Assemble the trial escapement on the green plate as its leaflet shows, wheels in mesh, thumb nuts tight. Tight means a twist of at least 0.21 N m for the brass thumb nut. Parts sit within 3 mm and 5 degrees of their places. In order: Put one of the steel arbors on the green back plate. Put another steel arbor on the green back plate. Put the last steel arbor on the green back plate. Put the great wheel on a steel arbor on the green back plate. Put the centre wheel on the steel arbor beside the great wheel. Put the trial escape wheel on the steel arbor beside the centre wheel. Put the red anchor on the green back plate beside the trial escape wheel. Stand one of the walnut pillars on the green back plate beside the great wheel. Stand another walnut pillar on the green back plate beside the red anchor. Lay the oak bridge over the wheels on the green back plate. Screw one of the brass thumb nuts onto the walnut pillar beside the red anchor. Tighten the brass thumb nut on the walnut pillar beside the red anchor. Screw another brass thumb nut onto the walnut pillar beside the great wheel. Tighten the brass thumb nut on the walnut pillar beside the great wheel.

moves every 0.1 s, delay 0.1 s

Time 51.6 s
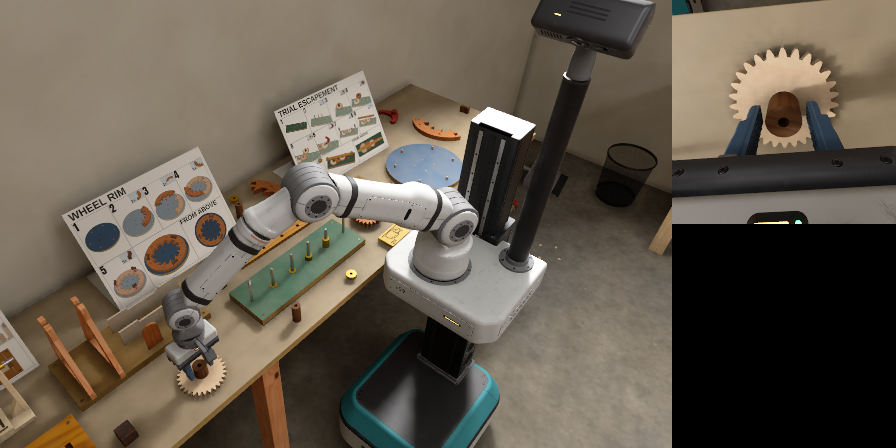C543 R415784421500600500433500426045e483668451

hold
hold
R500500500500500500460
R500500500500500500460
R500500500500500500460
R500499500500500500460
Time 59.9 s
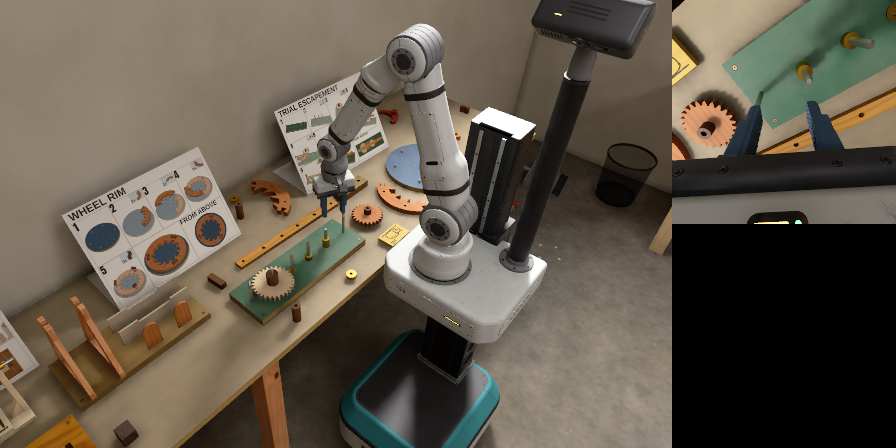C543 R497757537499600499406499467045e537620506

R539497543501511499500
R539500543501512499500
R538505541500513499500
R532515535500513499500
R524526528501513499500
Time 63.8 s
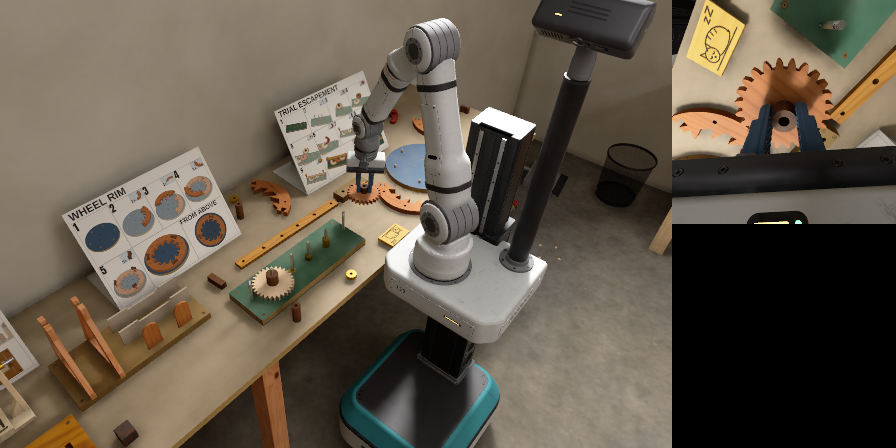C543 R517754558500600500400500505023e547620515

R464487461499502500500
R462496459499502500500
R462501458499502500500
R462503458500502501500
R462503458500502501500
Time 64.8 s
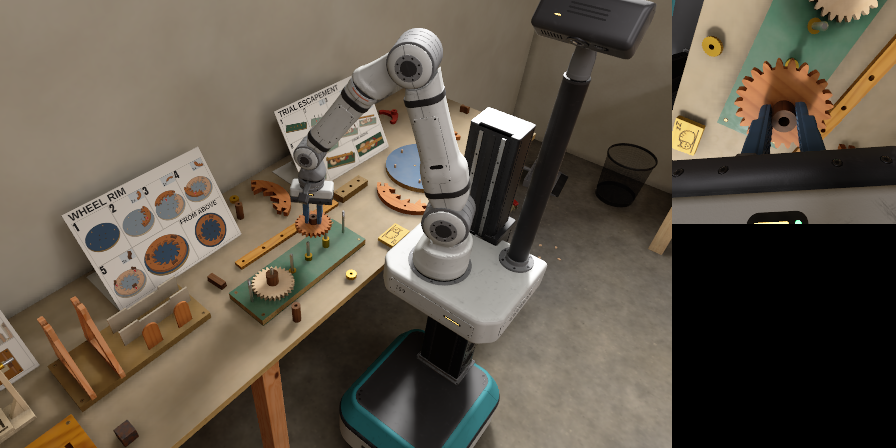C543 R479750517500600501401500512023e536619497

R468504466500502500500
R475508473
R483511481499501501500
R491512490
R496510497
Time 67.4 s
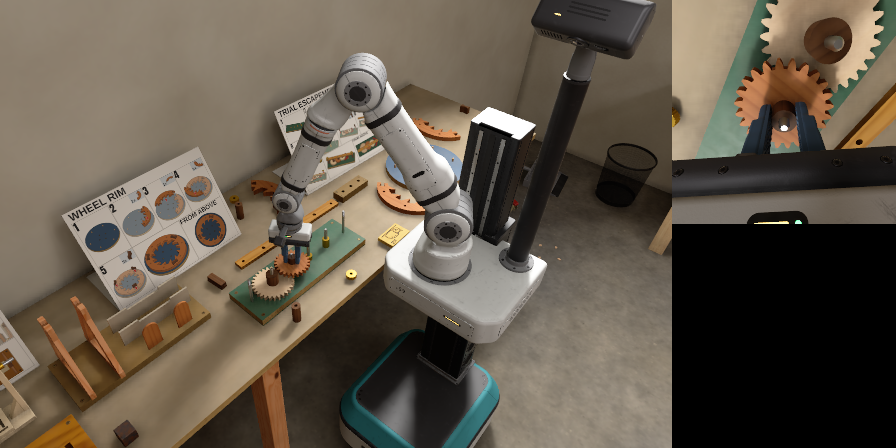C543 R466773503499600499401499515023e510631496

hold
R500502500
R499504500
R499505500501500499500
R499504499
R500502500501500499500
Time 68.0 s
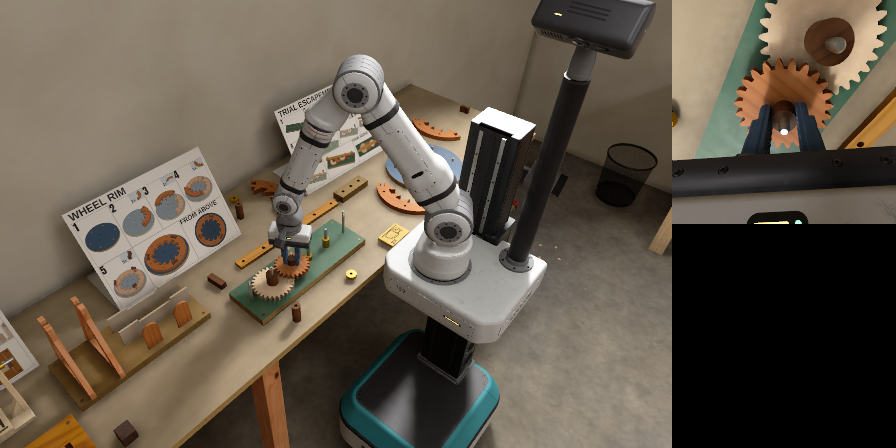C543 R466775503499600499401499515023e508632496

R500500500
R500500500
hold
R500500500500500500512
hold
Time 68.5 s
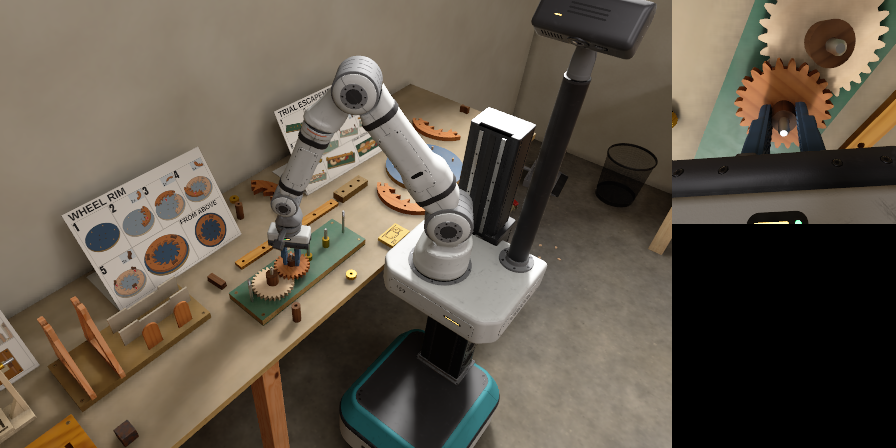C543 R466775503500600500401500515023e507633496

hold
hold
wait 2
R500494500
R500486500
R501473500
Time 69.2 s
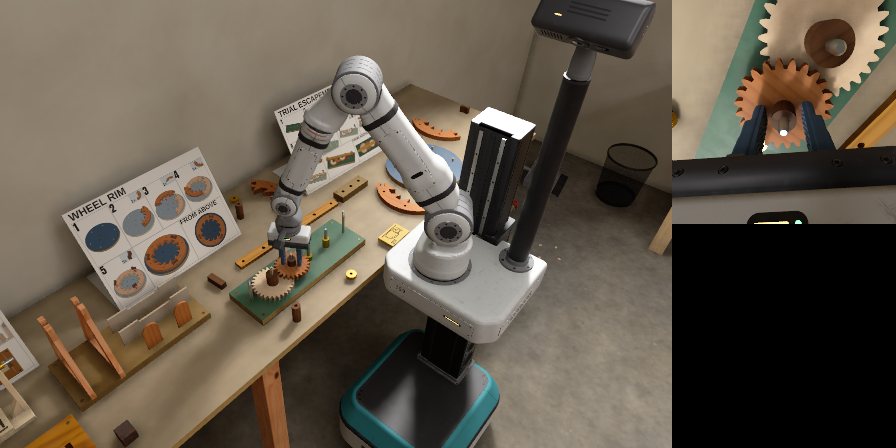C543 R466774503500600500401500515035e508632495

R502463501
R506461505500501500500
R513466510500503500500
R523477519500506500500
R533488526500508500503
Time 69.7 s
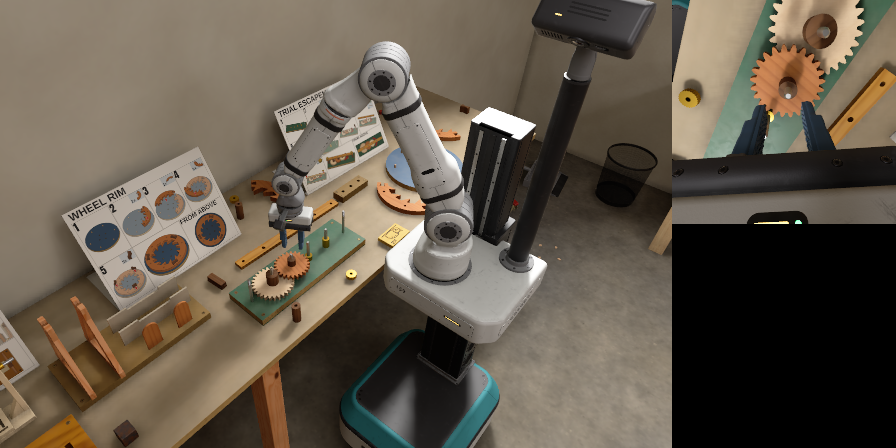C543 R467759504500600500401500516035e523624494

R539496532500510500500
R542499534500510500500
R543500535500510499500
R543500536500510499500
R543500536501511499500
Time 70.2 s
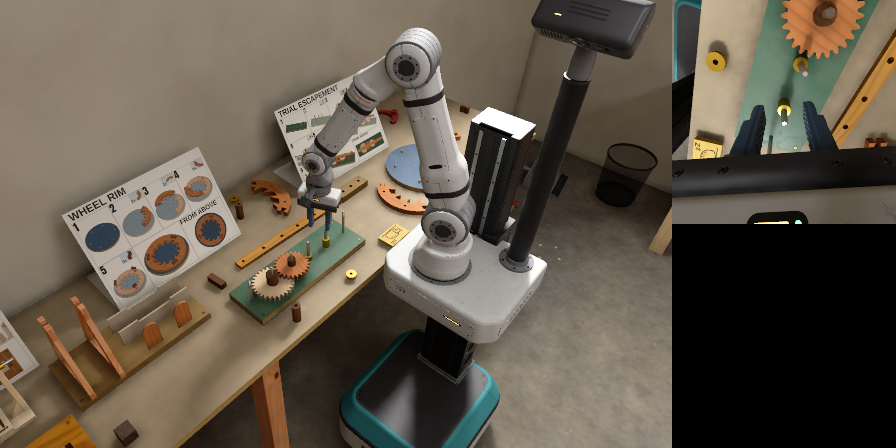C543 R488754520499600499405499533038e537619499

R543500535501511500500
R543500535501510500500
R543500536501510499503
R543501536500510499500
R543501536500511499500
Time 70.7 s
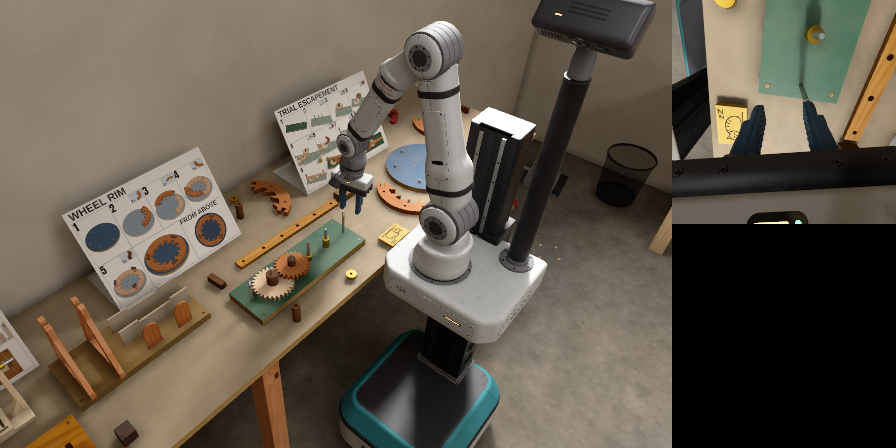C543 R510754538499600500413499550038e547617503

R543500536501511499500
R543500536501510499500
R543500536501510499500
R543500536500510499500
R540500534500510499503
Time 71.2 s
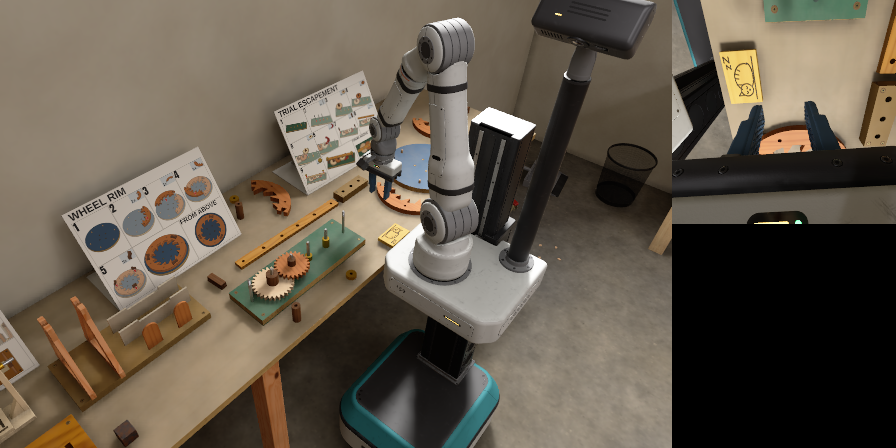C543 R532754556499600500424500565041e554618510

R536500531501509499500
R530500525501507499500
R524500520501505499500
R516500514500504500500
R509500508
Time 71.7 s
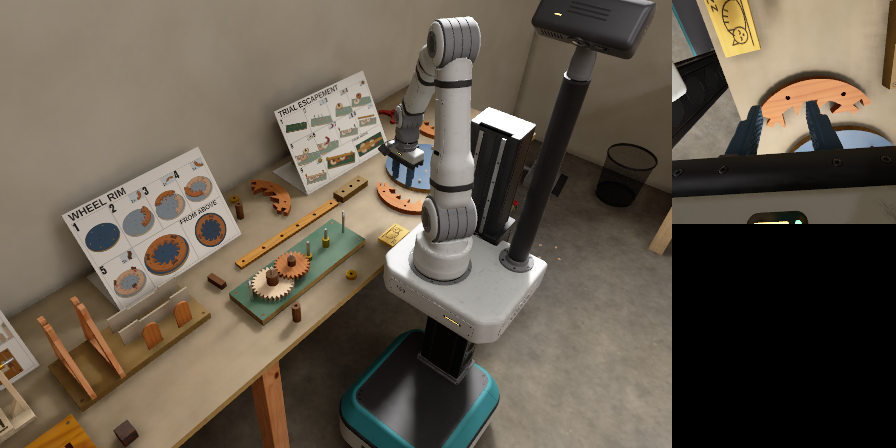C543 R549754571500600500434500576044e559619517

R504500504
R501500501501500499500
hold
hold
hold
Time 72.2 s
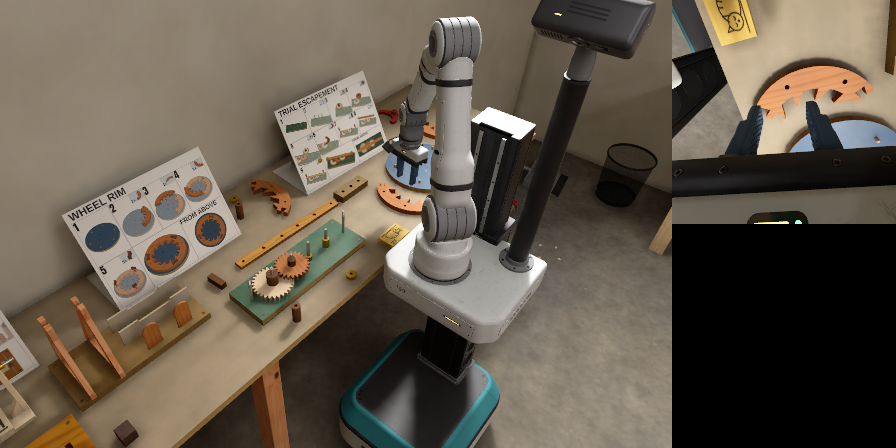C543 R552755573500600500436500577044e560620519

B498500500
B494500500
B489500500
B484500499
B480500499
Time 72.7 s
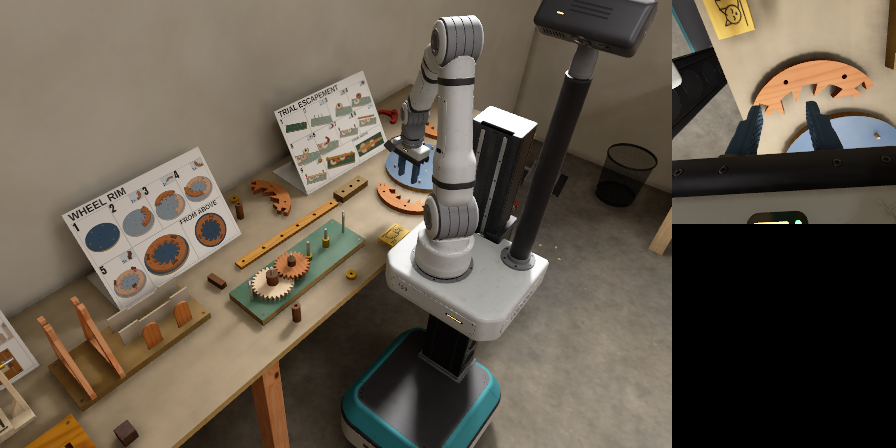C543 R554755575500600500436500577044e562620521

B475500498
B471500497
B467500497
B464500496
B460500495
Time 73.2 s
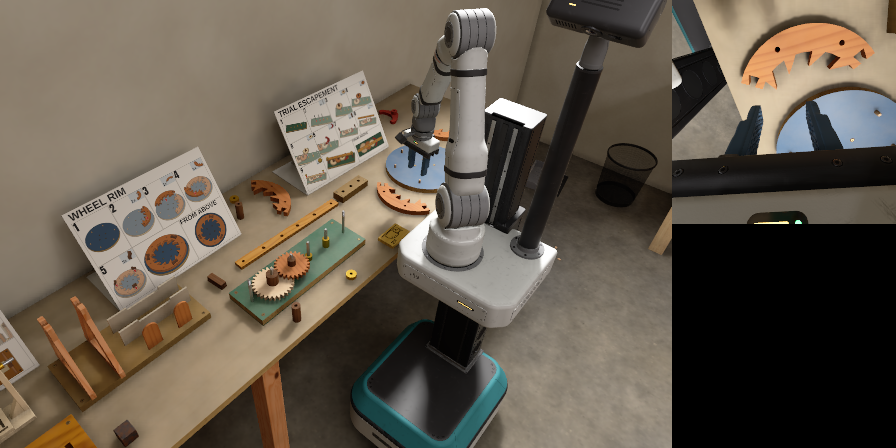C543 R563755586500600500436500577044e570620531

B457501494
B454501493
B452501494
B450501495
B448502495
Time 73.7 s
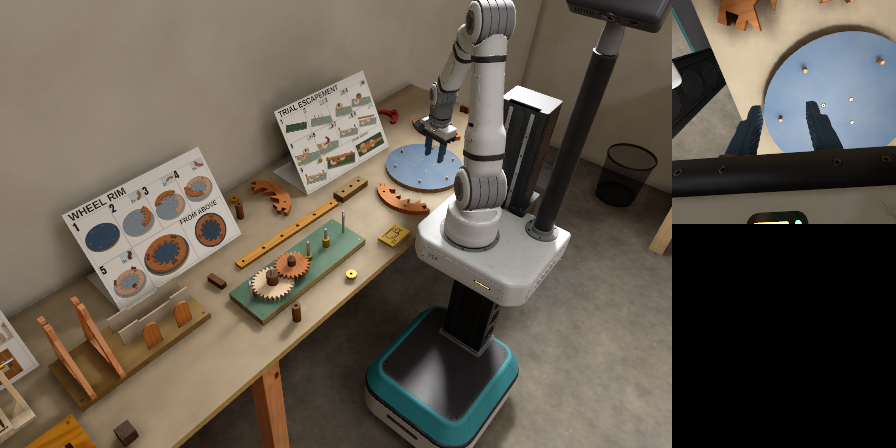C543 R579755604500600500437500578044e585620548

B447502496
B446502498
B446502500
B447502500
B448502501
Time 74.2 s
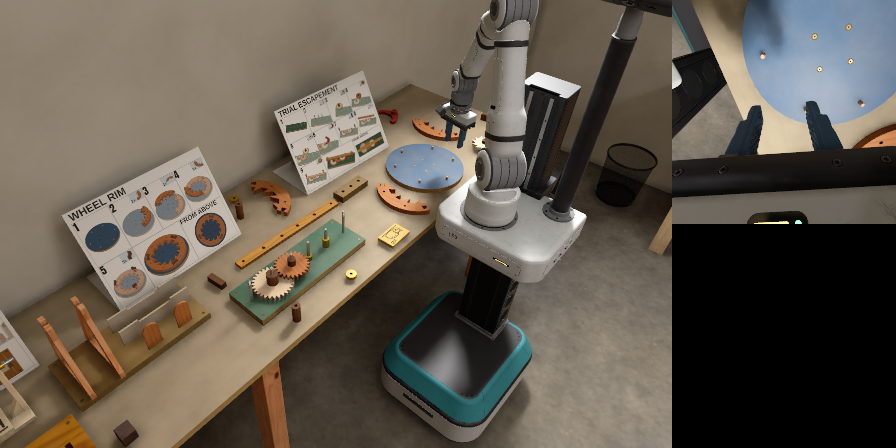C543 R597755623500600500438500579044e604620569

B448502502
B449502503
B452502503
B454502504
B457502505
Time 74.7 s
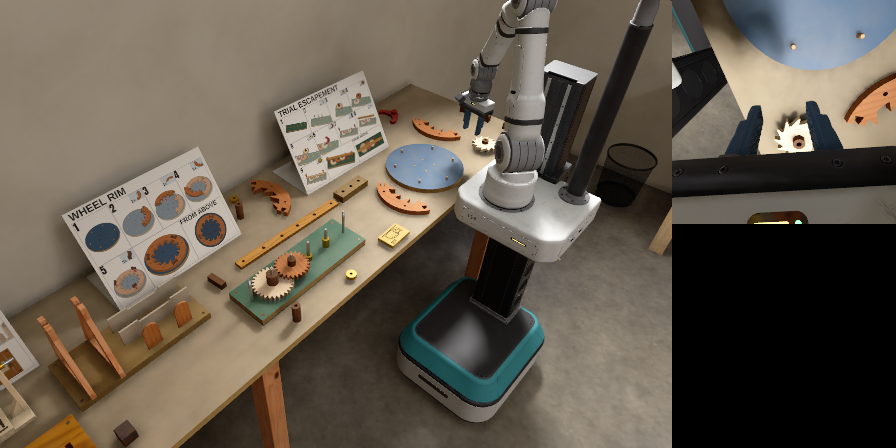C543 R618755645500600500440500580044e622620588

B460502506
B463502506
B466502506
B471502507
B475502507
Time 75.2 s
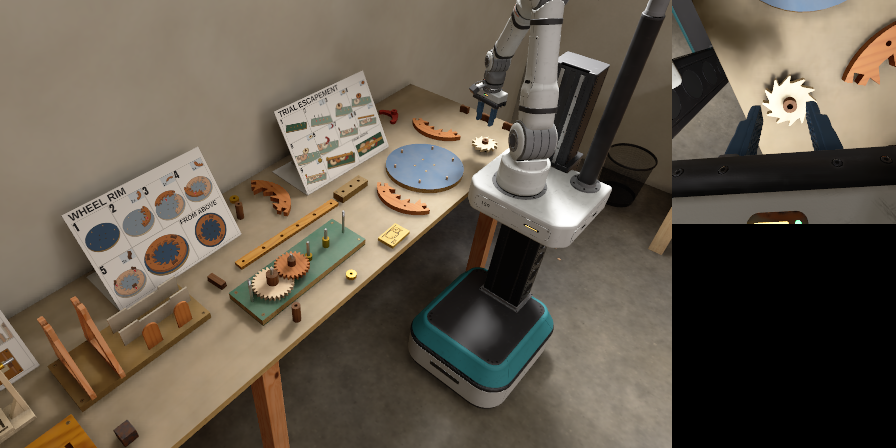C543 R632755659500600500440500580044e637620603

B479502507
B484502507
B489502507
B493502507
hold
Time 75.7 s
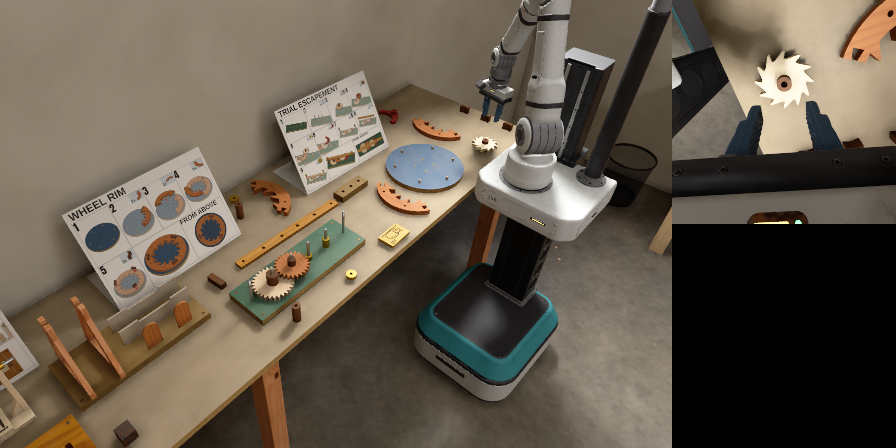C543 R638755665500600500440500580044e644620610

hold
hold
hold
hold
R500505500 B500500500
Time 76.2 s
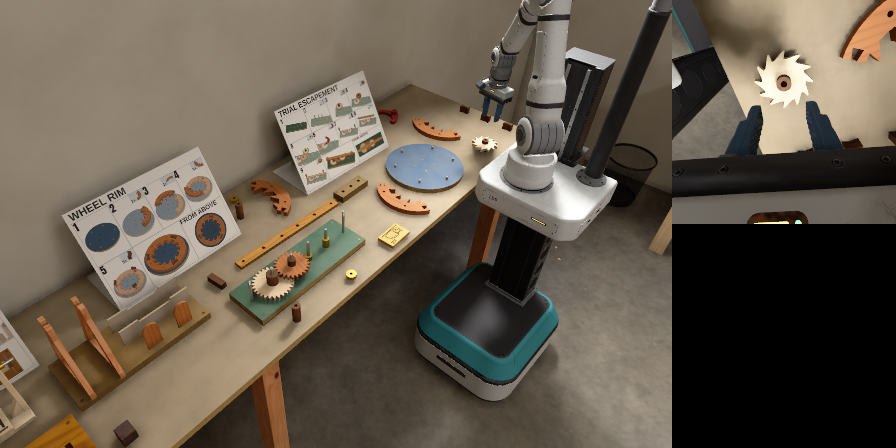C543 R638755665500600500440500580044e644620611

R500513500500500500495
R500525501
R501535501499500500492
R501540501
R501540501
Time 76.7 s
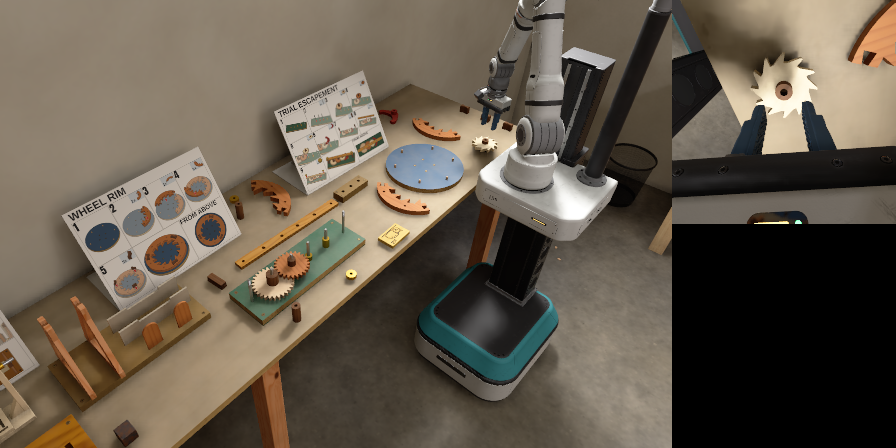C543 R639766665500600499440501580036e643624620

R500534501
R500527500
R500518500
R500511500
hold
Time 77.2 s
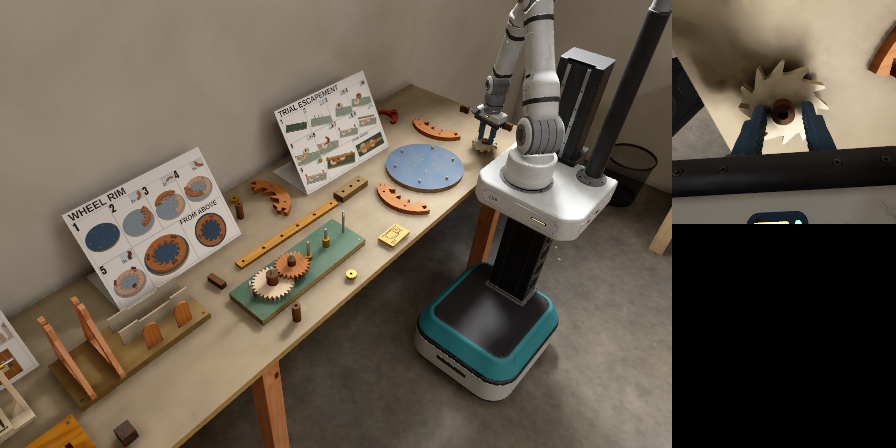C543 R639781665500600499440501580036e642633636

R500501501
R500500500
R500500500500500500464
hold
hold
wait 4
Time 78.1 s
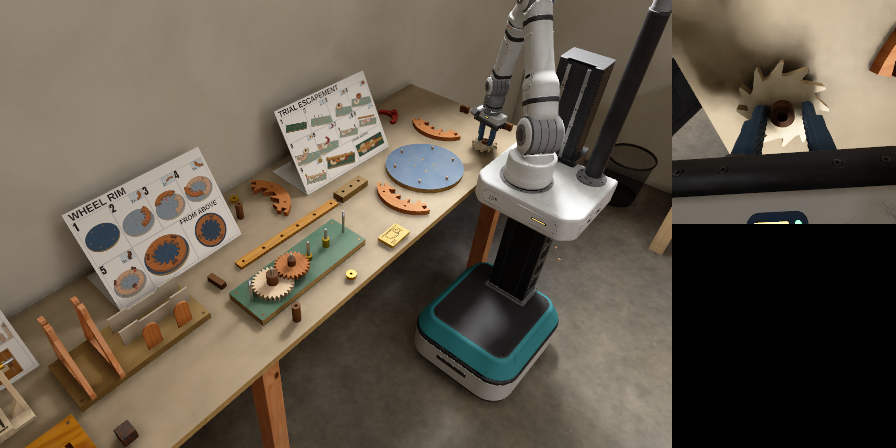C543 R639781666500600500440500580034e642634637

hold
hold
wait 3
R500493500
R500485499
R500471499
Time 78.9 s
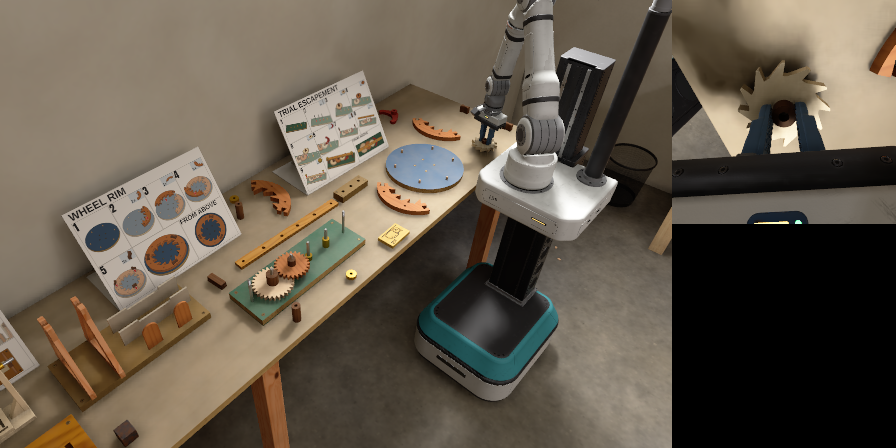C543 R639781666500600499440500580023e642633636

R498459497
R492451493500498500500
R484452487500496500500
R473462478500493500500
R464474471499491500500
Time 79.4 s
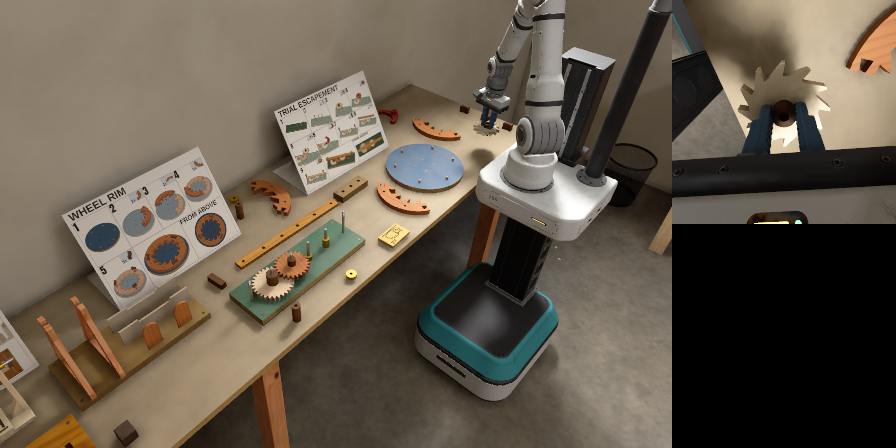C543 R636760663500600500438500578023e642622615

R458486467499489500500
R455495465500489500500
R454499465500488501500
R454499465499488501500
R455499464499488501500
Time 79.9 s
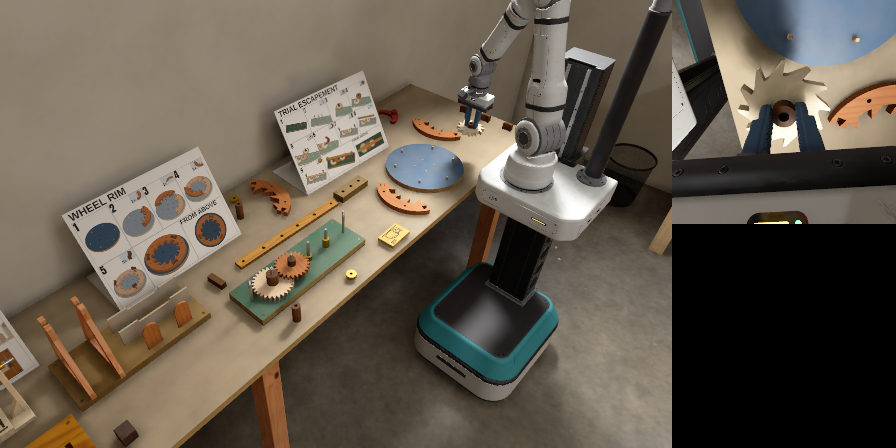C543 R615753647501600500424500566023e637617599

R454499464500488501500
R454499464500489501500
R454499464499489501500
R454499465499488500500
R453499465499488500500
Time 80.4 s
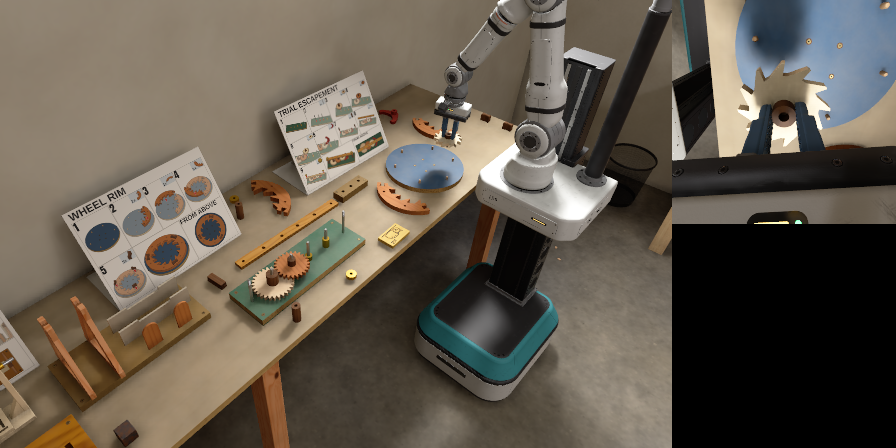C543 R594752630501600501414500551023e631617592

R454499464499488501500
R454499464500488501500
R454499464500488501500
R453500464499489500500
R453499464499489500500
